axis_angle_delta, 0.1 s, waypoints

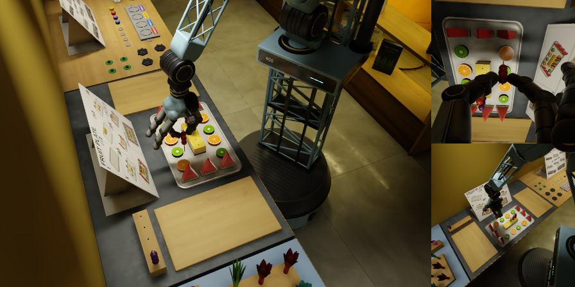R 623 -119 193, 1 0 -100, 87 -49 1, 15, tips 0 -21 176, 30 106 170, 0 17 178, -30 114 166. Base. Camera 1249 510 1129, -52 -41 -75, -61 79 0

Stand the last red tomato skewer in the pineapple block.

position: -5.3 -4.1 -1.1; rotation: 0.07 0.90 0.44 0.6; gripper: 0.0; thumb: 0.0 0.5 -0.2; index: 0.0 0.0 0.0; middle: 0.0 -0.8 -0.3; ring: 0.0 0.0 0.0
base: 0.1 0.0 0.0
